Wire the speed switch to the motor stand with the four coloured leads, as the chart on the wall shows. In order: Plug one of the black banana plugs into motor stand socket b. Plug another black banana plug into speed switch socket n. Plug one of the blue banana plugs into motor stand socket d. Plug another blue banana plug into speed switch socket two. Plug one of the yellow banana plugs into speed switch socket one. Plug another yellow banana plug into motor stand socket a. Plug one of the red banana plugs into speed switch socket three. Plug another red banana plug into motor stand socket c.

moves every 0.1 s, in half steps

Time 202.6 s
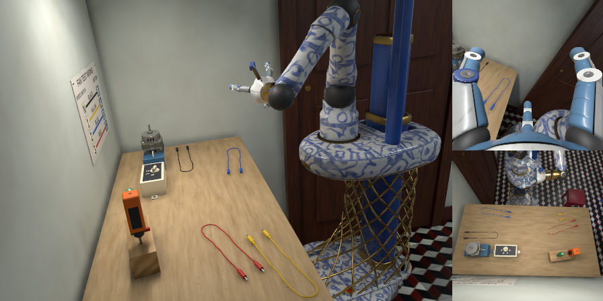C523 R515571558480507598598510520142t500418647i571541647m429541647e581517534

Rt500501500i499499500m501499500
Rt500503500i494497501m506497501
Rt500513503i478487506m522487506
Rt500514503i478487505m522487505
Rt500513503i478487504m522487504
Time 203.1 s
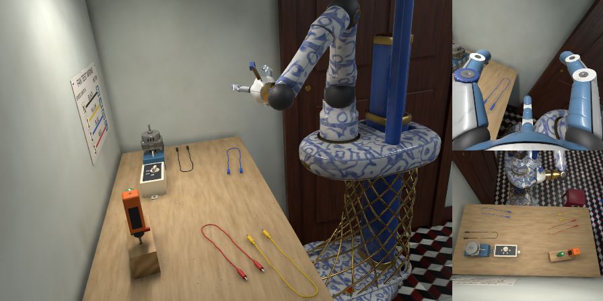C523 R515571558480507598598510520114t500429649i554531651m446531651e581517534

Rt500510501i478487500m522487500
Rt500509500i478487499m518490499
Rt500508499i478488496m514492497
Rt500510498i479488494m510494496
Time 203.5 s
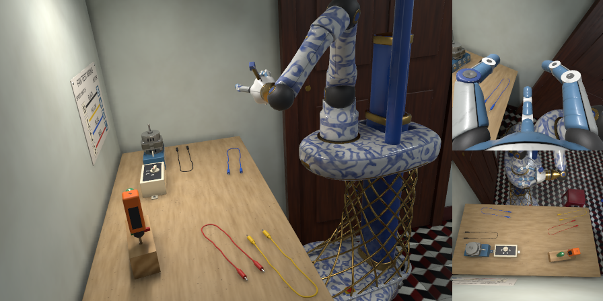C523 R515571558480507598598510520069t500442650i528516651m468518651e581517534

Rt500512497i479488492m508496496
Rt500510497i480489490m506497497
Ri481489488
Ri483490487
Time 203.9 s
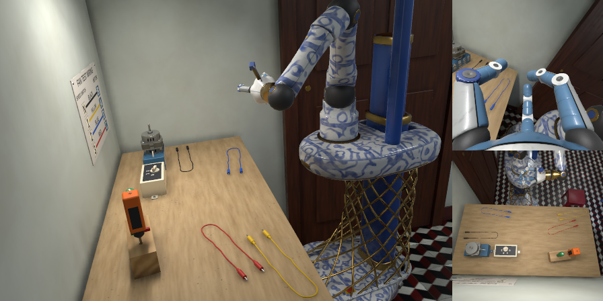C523 R515571558480507598598510520035t500454647i503502640m477514647e581517534

Ri484491486
R500504500i485491484
R500514500i488493485e500514500
R500528500i493496487e502530501
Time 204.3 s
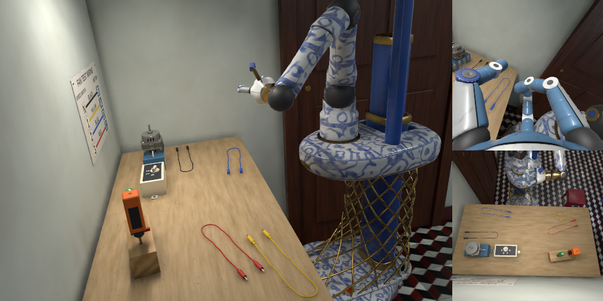C523 R515572558480507598598510520043t500455646i485491622m477513647e581518534

R500542500i496498490e500542500
R500552500i498499492e498546496
R500552500i499499492e498546496
R500544500t500506498i500500492e500544500
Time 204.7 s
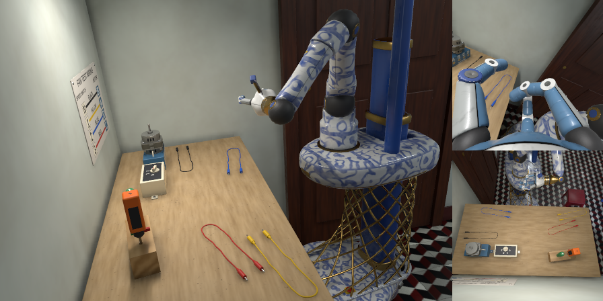C523 R515582558480507598598510520046t500455646i481489610m477513647e580528533

R500544500t500506498i500500493e500544500
R500544500t500505498i500500493e500544500
R500544500t500503498i501500493e500542500
R502540501t500503498i501501493e502540501
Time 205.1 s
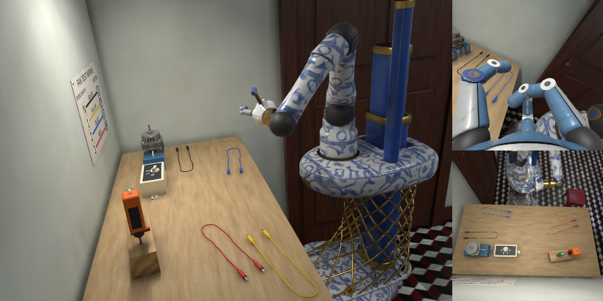C523 R515591558480507598598510520042t500461644i481489601m477513647e580537533

R500538500t500503497i501501494e502540501
R500540500t500503498e500542503
R499538502e500542503
R499530502e502538507
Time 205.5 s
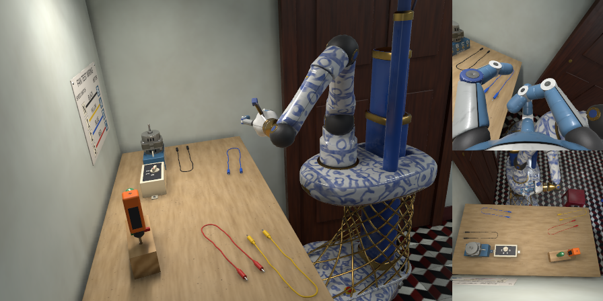C523 R515600558480507598598510520039t500465641i482490595m477513647e580546533

R500514500e502522507
hold
Rt500499500
R500502500
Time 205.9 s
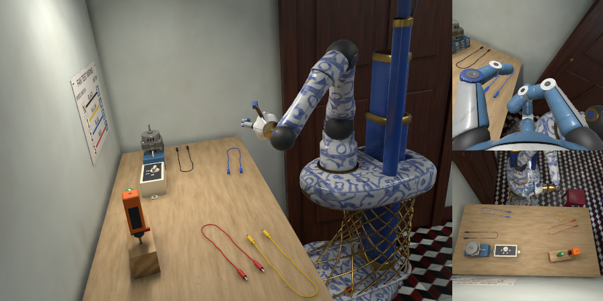C523 R515601558480507598598510520039t500465641i482490595m477513647e581548534

hold
hold
B503495493
B508485477
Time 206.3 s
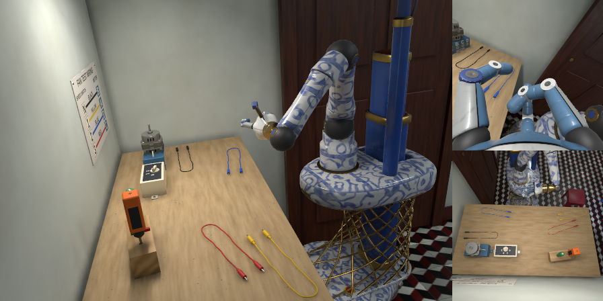C523 R514602559480507598598510519039t500464641i482490595m477513647e580548535

B514474460
B517467450
B517467449
B513474460
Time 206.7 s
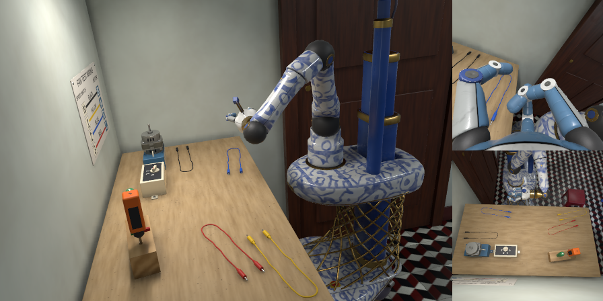C523 R502602581493507600599510506039t500464641i482490595m477513647e564548548

B507486478
hold
hold
hold
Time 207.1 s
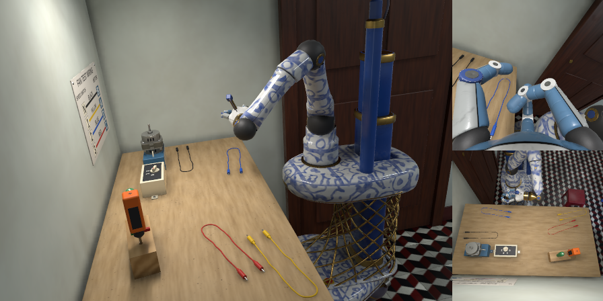C523 R500602588497507600599510502039t500464641i482490595m477513647e560548553

hold
hold
hold
R497502500499500502500
R489508504494504511500
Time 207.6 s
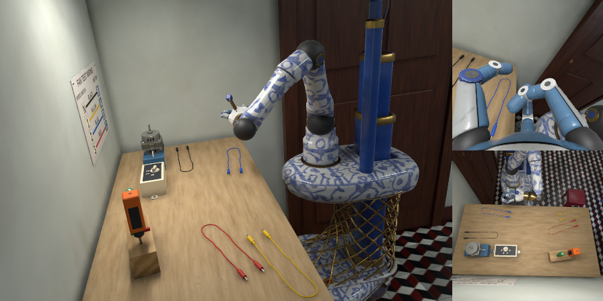C523 R499602588497507600599510502039t500464641i482490595m477513647e560548553

R475518509487508523500e480506500
R459532514481512538500e465508503
R444542520475518552500e452512506
R429552526470524565500e443516509
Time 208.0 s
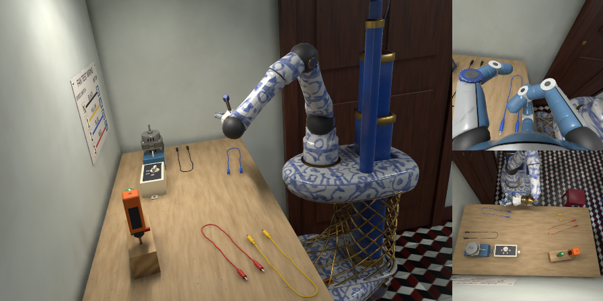C523 R492608590503519598593535491039t500464641i482490595m477513647e553551553

R416560534465530579500e434518517
R403566544462540589500e425522528
R393570554461548596500e420524542
R384568565462556602500e419526553
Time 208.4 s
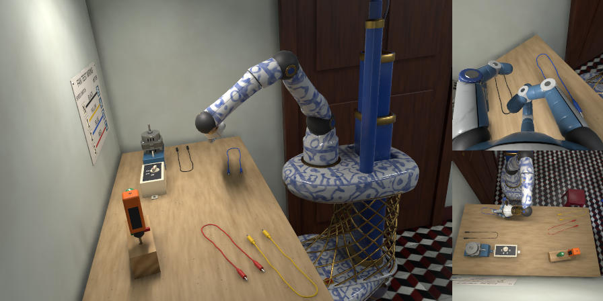C523 R472623599509546588549575456039t500464641i482490595m477513647e537556557

R379564579462564605500e422526566
R377558592461572606500e425528578
R382548601464574603500e435526588
R389536609466576597500e444524593
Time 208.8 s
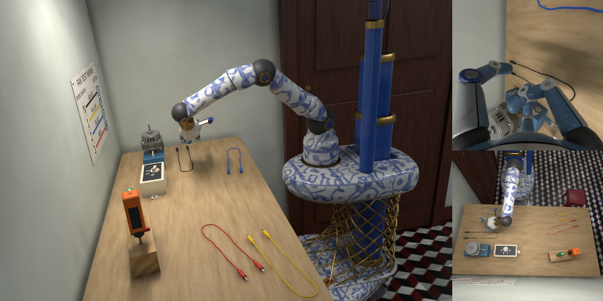C523 R447636616505572569463566434039t500464641i482490595m477513647e521563572

R402526614468574591500e457522593
R416516612471570581500e469520587
R431506606475562572500e479518580
R447500593479552560500e489512567
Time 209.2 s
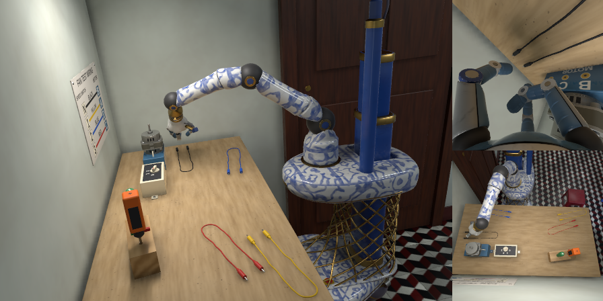C523 R429641639492584554409516461039t500464641i482490595m477513647e512569590

R466496570484538543500e495508549
R479494547489524527500
R490498523495510514500
hold
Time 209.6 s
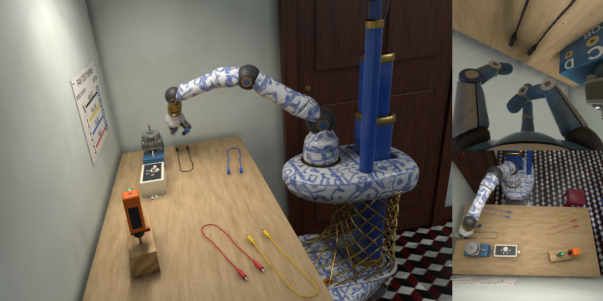C523 R424640649484585550402493480039t500464641i482490595m477513647e511571598

R500498500500500503500
hold
Rt500495501m501499500
Rt500504499m511493499
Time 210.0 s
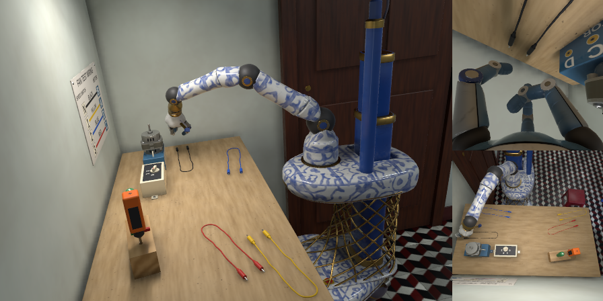C523 R424640649483585550402492480040t500463641i482490595m477513647e511570598

Rt500505499m513492497
Rm514492496
Rm514492495
Rm512493495
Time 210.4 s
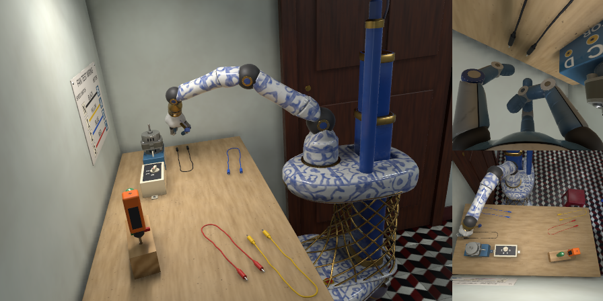C523 R424640649483585550402492480025t500468640i482490595m493504643e511570598

hold
Rm504498498
hold
Rt500499501
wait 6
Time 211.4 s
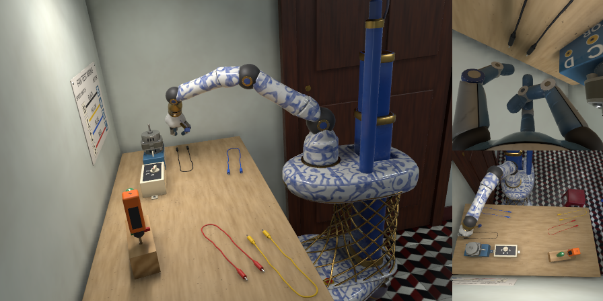C523 R424640649483585550402492480020t500467641i482490595m500500640e511570598

R487518513
R475536523
R469550527
R476548522500498500500
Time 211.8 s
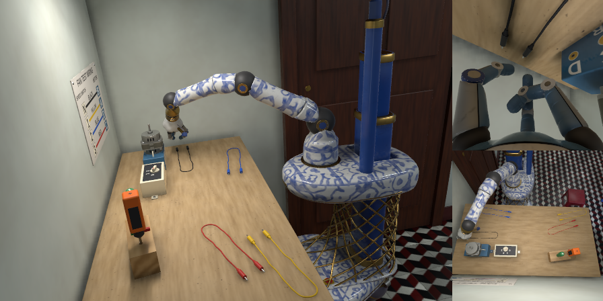C523 R419648654484585550402493480020t500467641i482490595m500500640e507577601

R485544513
R491536508
R495520504
hold
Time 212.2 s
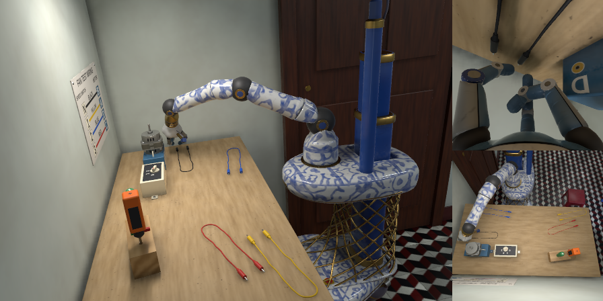C523 R417654655483585550402493479020t500467641i482490595m500500640e504583602

hold
hold
R502516494
R505530491500498500500
R503534492
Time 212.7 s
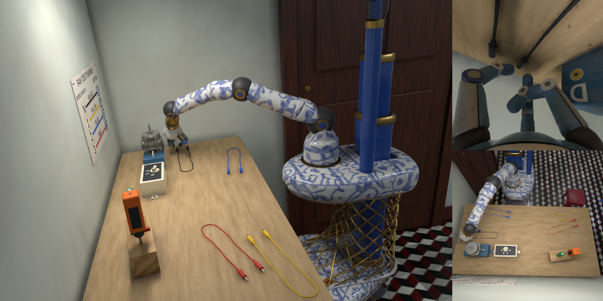C523 R417657654483585550403493479020t500467641i482490595m500500640e504583601

R502530497
R500524500
R500516500
R500512500499500502500t500502498
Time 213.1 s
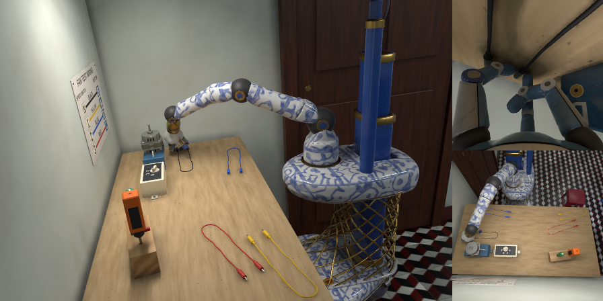C523 R418661654483585550403493479019t500468640i482490595m500500640e503584601

Rt500502498
hold
hold
R497502498
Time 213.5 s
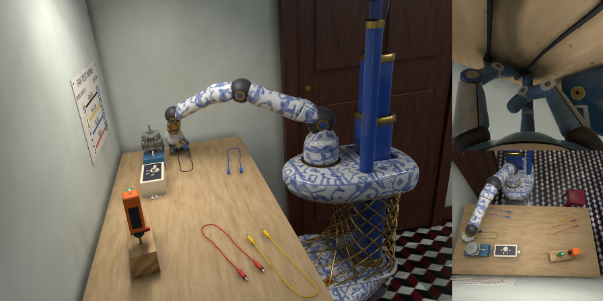C523 R418662654483585550403493479018t500470638i482490595m500500640e503584601

R497498498
R498496499
hold
hold
hold
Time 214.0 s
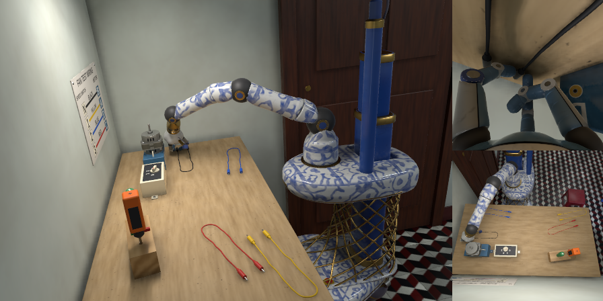C523 R418662654482585550403492479018t500470638i482490595m500500640e503584601

Rt500513500
Rt500512501
hold
Rt500507499
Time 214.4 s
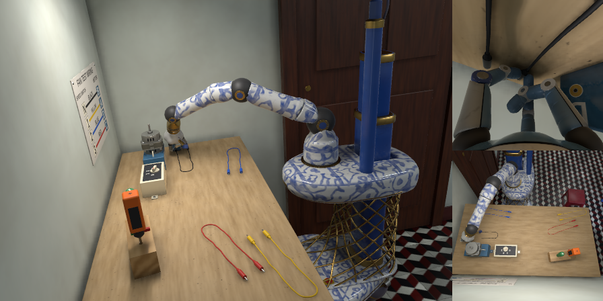C523 R418661654482585550403492479012t500480640i482490595m501502640e503584601

Rt500510494m500496499
Rm500494499
Rt500507495m500491498
Rt500505495m500487497
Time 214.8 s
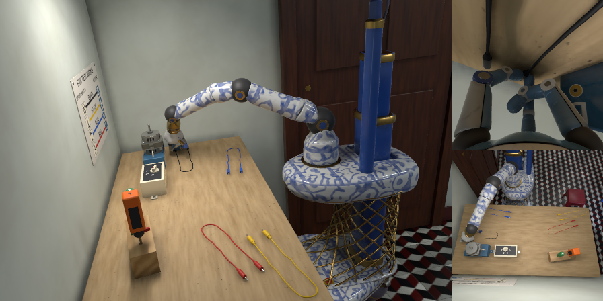C523 R418661654482585550403492479011t500483638i482490595m501503641e503584601

Rt500503495m500484495
hold
hold
R500484500
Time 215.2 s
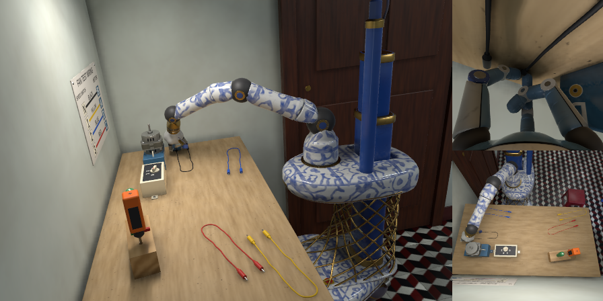C523 R418661654482585550403492479013t500478637i482490595m500499640e503584601

R501466498
R502450497
R502448494
R501464496
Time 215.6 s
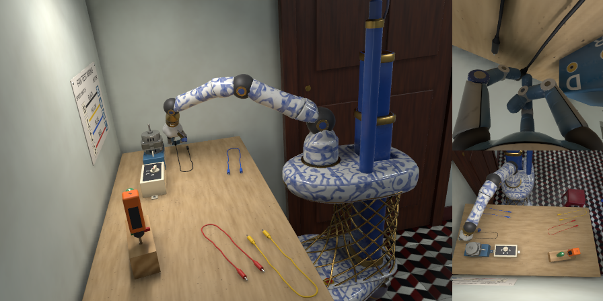C523 R418652653482585549403492479013t500478637i482490595m500499641e505580601

hold
hold
hold
R509476489496482499500
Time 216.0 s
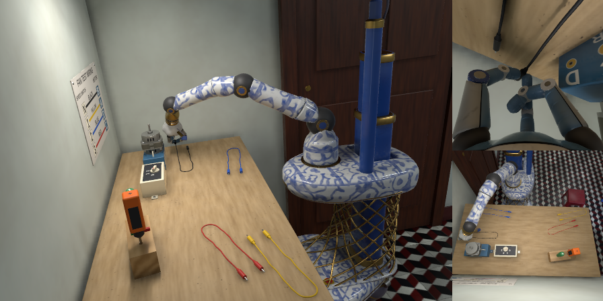C523 R418651653482585549403492478013t500478637i482490595m500499641e506579601

R518456476491464498500
R530450468491452498500
R531466463492444497500
R533478460495440496500
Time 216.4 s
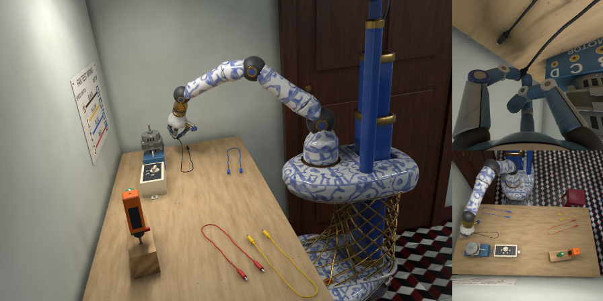C523 R423643645468588535417492445013t500478637i482490595m500499641e517564603

R533486457501440496500
R534492456506440495500
R534498456510438493500
R534500456515438491500
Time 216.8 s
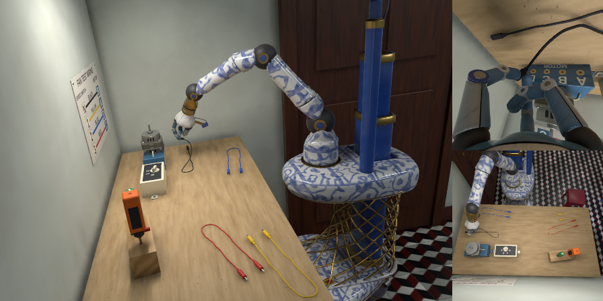C523 R430641636458588523449499414013t500478637i482490595m500499641e528554606

R534502453519438492500
R535508451522440491500
R534518453526442489500
R528534454526444489500
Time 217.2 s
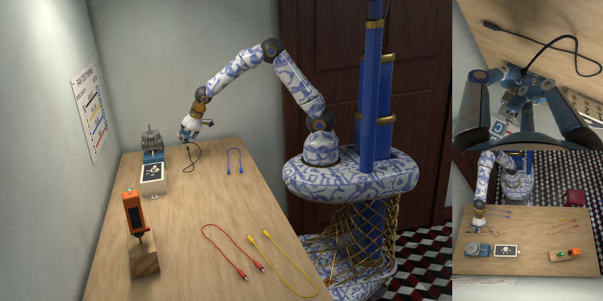C523 R437644626454587520490517402013t500478637i482490595m500499641e535549606

R517542455523448493500
R492542464516460495500
R469530474510476497500
R471516485
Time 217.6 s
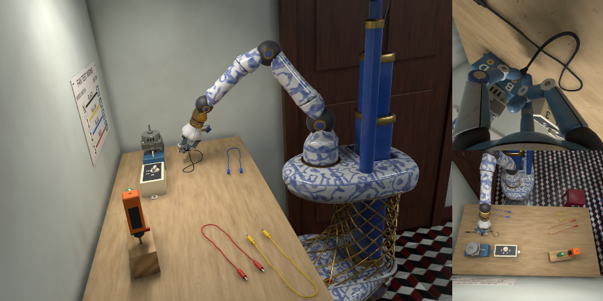C523 R434652619453587517516527405013t500478637i482490595m500499641e532551605

hold
R500500500500500500500
hold
R500500500
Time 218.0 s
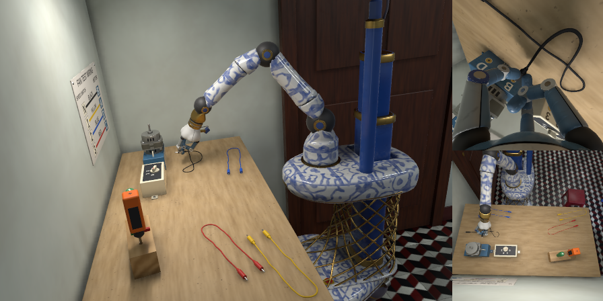C523 R434652618453587517516527405013t500478637i482490595m500499641e531552605

R500502500
R490516497500500503500
R478530496
R472528494
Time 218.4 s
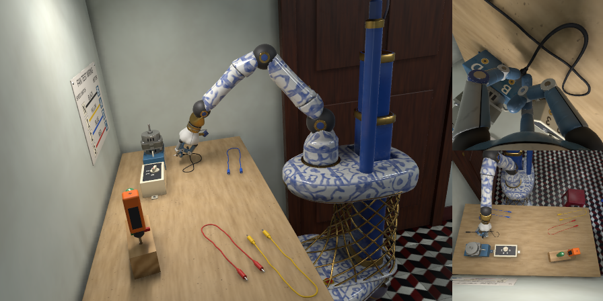C523 R431656618452586517516528405013t500478637i482490595m500499641e528554604

R475518496
R484508498
hold
R500500500
hold
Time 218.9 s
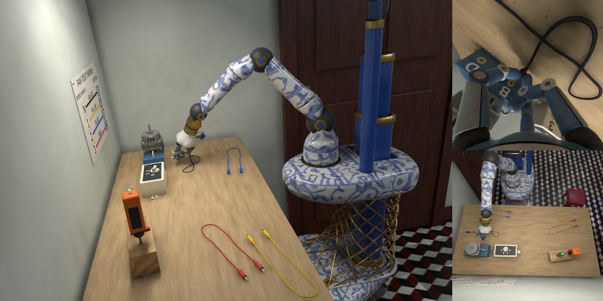C523 R428658617452586517515528405013t500478637i482490595m500499641e525557604

hold
R490498500501502498500
R480498500502506494500
R474498498
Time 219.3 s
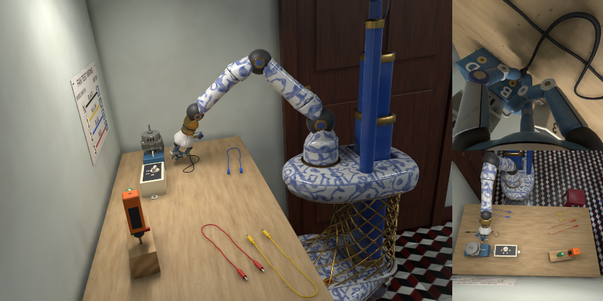C523 R425658617455587519514528405013t500478637i482490595m500499641e523558604

R475498496500502497500
R482498497
R487498497
R487500497498498509500
